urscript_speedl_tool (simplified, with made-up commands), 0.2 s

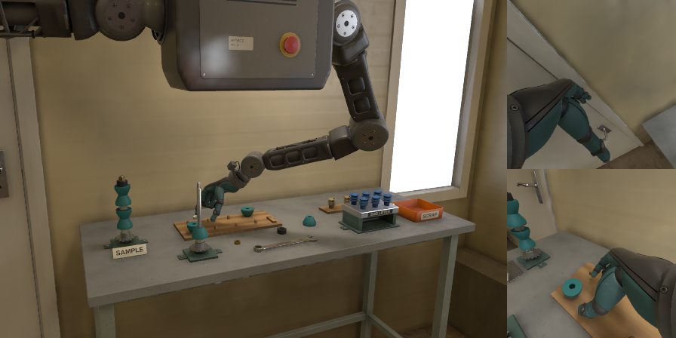R -146 450 1270, -35 87 -35, -70 0 72, 41, tips 15 8 124, 15 85 126, 7 44 74, -10 41 66. L -611 -89 1172, 0 100 0, 41 0 -91, 96, tips 15 12 123, 21 -106 124, 4 -106 125, -13 -107 122. Base. Camera 509, 0 23 97, 100 -1 0

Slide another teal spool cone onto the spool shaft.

right: speedl(in_tool([-0.008, 0.012, 0.006, 0.00, 0.00, 0.00]), a=5)
right: rq_move(147)
right: set_thumb([0.000, 0.000, 0.000])
right: set_index([0.000, 0.000, 0.000])
right: set_middle([0.000, 0.000, 0.000])
right: set_ring([0.000, 0.000, 0.000])
left: speedl(in_tool([0.000, 0.000, 0.000, 0.00, 0.00, 0.00]), a=5)
left: rq_move(0)
left: set_thumb([0.000, 0.000, 0.000])
left: set_index([0.000, 0.000, 0.000])
left: set_middle([0.000, 0.000, 0.000])
left: set_ring([0.000, 0.000, 0.000])
set_base([0.000, 0.000, 0.00])
